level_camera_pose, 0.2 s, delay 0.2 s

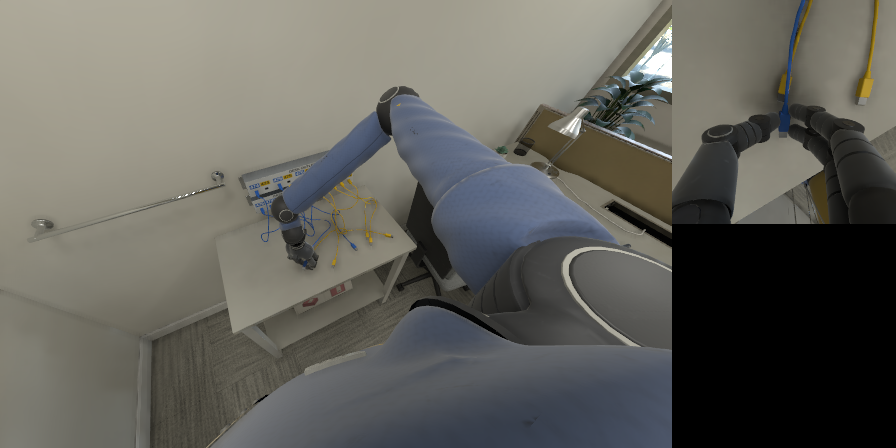R -138 876 484, 4 99 10, 97 -1 -25, 9, tips 0 -16 176, 15 15 178, -15 16 177. Base. Head -27 51. Camera 921, 0 78 63, 100 0 0
R465719371504599510597499475009t500500500i500500500m500500500 B500500500 E500500

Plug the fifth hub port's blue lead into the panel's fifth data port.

R466709371504599510597499475000t500516493i500486495m500488496
